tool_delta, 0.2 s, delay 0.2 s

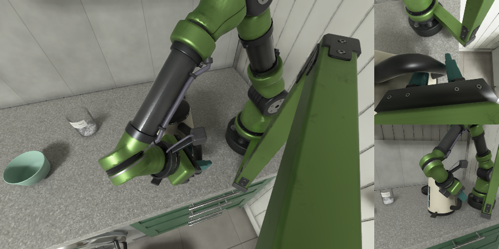R 34 385 201, 58 71 40, 51 7 -86, 38. Camera 540, 0 78 63, 100 0 0

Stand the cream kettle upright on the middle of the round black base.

R523440505510502510463
